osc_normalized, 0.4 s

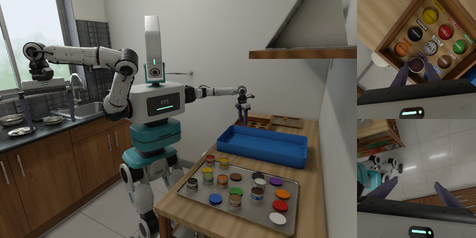R 138 -507 359, 0 0 -100, 0 -100 0, 128. L 112 743 46, 3 12 -99, 96 -29 -1, 49. Base. Camera 1034 -586 614, -76 57 -32, 61 79 -3

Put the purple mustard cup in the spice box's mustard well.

[0.000, 0.000, 0.000, 0.000, 0.000, 0.000, -1.00, -0.001, 0.000, -0.010, 0.000, 0.000, 0.000, 0.00, 0.000, 0.000, 0.000]
